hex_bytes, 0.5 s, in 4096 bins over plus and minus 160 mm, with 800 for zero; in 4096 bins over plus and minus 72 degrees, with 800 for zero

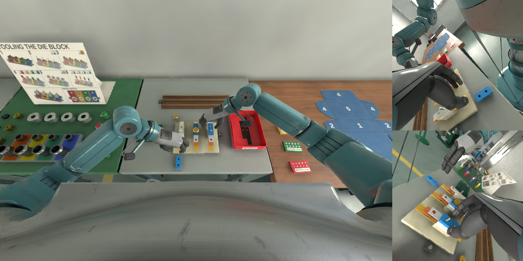R 69 523 300, -1 100 0, -100 -1 3, 32, tips 14 23 125, 24 70 126, 7 70 126. L -84 500 181, 0 100 1, -100 0 -4, 33, tips 15 -23 124, 24 -70 125, 6 -71 125. Base. Head 0 62. Camera 610, 0 88 47, 100 0 0

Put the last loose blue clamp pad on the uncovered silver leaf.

4496A874780C7FC7D9A998008008008008007F38008008009297E3AF28007FE7F1AB37FC81D8078007E28058007EE802800800800800800
